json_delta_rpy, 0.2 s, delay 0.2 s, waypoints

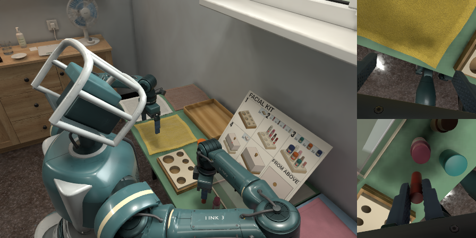R 342 -144 82, 0 0 -100, -75 -66 0, 17. L 360 265 126, 0 0 -100, 0 -100 0, 110. Base. Camera -69 -556 823, 47 66 -59, 82 -58 1

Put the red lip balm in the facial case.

{"right": {"position": {"x": 10.8, "y": 27.4, "z": 22.9}, "rotation": {"roll": 0.0, "pitch": 0.0, "yaw": 13.9}, "grip": 0.14}, "left": {"position": {"x": 0.0, "y": 0.0, "z": -0.1}}, "base": {"forward": -0.5, "left": -0.1, "turn_left": 0.0}}
